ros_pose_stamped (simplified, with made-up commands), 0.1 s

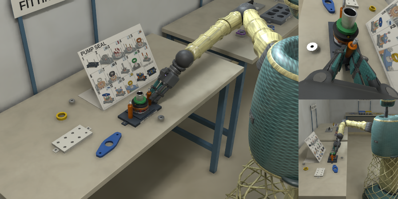R 578 -340 56, 63 32 -71, 45 -89 1, 21. Base. Camera 583 1157 1112, 1 -81 -58, -100 -1 0
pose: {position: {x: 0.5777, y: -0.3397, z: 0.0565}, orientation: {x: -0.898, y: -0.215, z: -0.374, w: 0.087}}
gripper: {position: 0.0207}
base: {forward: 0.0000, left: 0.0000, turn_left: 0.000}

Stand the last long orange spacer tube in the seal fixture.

pose: {position: {x: 0.5778, y: -0.3393, z: 0.0561}, orientation: {x: -0.898, y: -0.215, z: -0.374, w: 0.087}}
gripper: {position: 0.0309}
base: {forward: 0.0003, left: 0.0000, turn_left: 0.000}
